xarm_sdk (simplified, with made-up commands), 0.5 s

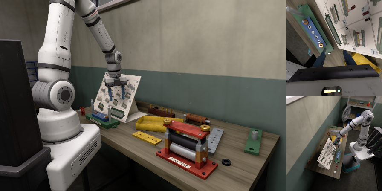R 417 -105 145, 0 0 -100, 54 -84 0, 59. Base. Camera -494 -453 402, 95 20 -25, 20 -98 -5
arm.set_servo_cartesian([417.3, -105.0, 144.6, -179.7, 0.2, 32.9])
arm.set_gripper_position(459)
base.move(0.0, 0.0, 0.0)

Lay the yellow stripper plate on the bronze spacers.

arm.set_servo_cartesian([362.3, -201.6, 129.6, -179.6, 0.4, 44.4])
base.move(-0.2, 0.0, 0.0)
